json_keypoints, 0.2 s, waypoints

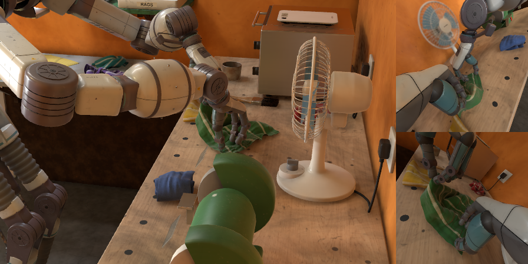R 770 -79 886, 0 1 -100, 56 83 1, 37, tips 21 29 153, 30 87 154, 6 87 154. L 675 38 969, 0 -1 -100, -86 50 -1, 0, tips 22 -52 150, 30 -69 153, 6 -70 153. Base. Camera 956 -1598 1614, -16 89 -42, 98 18 1
{"right": {"points": [770.0, -79.7, 1006.5, 753.6, -102.4, 886.3, 785.8, -54.8, 886.6], "thumb": [21.1, 29.2, 152.9], "index": [30.0, 87.1, 154.3], "middle": [6.0, 86.9, 154.3]}, "left": {"points": [675.1, 38.6, 1088.8, 666.7, 42.7, 968.7, 683.9, 32.6, 968.8], "thumb": [21.8, -51.7, 150.3], "index": [29.5, -68.6, 152.8], "middle": [5.9, -70.0, 153.0]}, "base": [0.0, 0.0, 0.000]}

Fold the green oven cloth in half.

{"right": {"points": [770.9, -79.5, 992.5, 754.5, -102.4, 872.3, 787.0, -54.7, 872.6], "thumb": [21.2, 28.5, 152.9], "index": [29.9, 87.2, 154.3], "middle": [6.0, 87.5, 154.3]}, "left": {"points": [675.3, 39.0, 1088.6, 666.6, 43.2, 968.6, 684.4, 32.8, 968.7], "thumb": [22.3, -54.2, 149.4], "index": [29.4, -66.5, 152.1], "middle": [5.9, -69.9, 153.1]}, "base": [0.0, -0.2, 0.000]}
